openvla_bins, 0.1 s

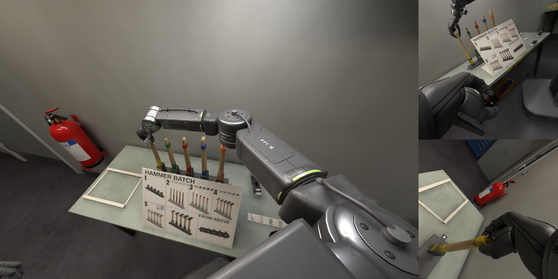R -284 4 667, 6 52 85, -95 -23 20, 13, tips 12 26 105, 20 51 106, 5 52 106, -9 36 47, -18 35 42. L -522 384 358, 31 82 48, -50 57 -65, 23, tips 13 -21 105, 20 -58 105, 5 -57 105, -8 -34 55, -18 -33 49. Base. Head -25 44. Camera 762, 0 -72 -70

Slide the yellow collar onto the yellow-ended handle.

128 129 129 128 128 128 2 128 128 128 128 128 128 128 128 128 128 128 128 128 128 128 128 128 128 128 128 128 74 128 128 128 128 128 128 128 128 128 128 128 128 128 128 128 128 128 128 128 128
